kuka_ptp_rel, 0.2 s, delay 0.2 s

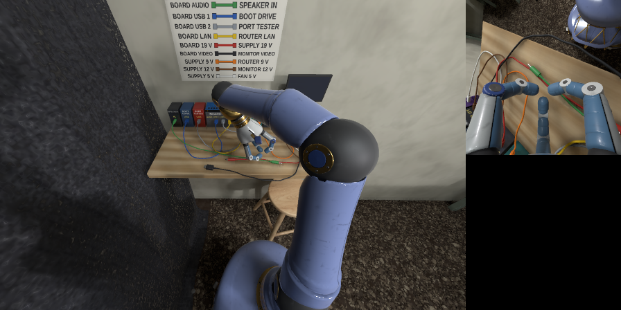R joints 10 18 43 89 -36 102 -45, 441 38 44, -9 -54 -83, 17 82 -55, 17, tips 0 -16 133, 14 8 132, -14 8 133. Torso joints 261. Base. Head 0 44. Camera 23 151 440, 72 0 -69, 0 -100 0

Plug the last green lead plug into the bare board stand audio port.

PTP_REL {A1 3.00, A2 -2.04, A3 -0.52, A4 1.88, A5 1.56, A6 -2.39, A7 -2.28}
GRIP(20.2)
SET_thumb({thumb_x 0.0, thumb_y -2.3, thumb_z 0.3})
SET_index({index_x 1.9, index_y 0.6, index_z -0.1})
SET_middle({middle_x -1.9, middle_y 2.0, middle_z 0.1})
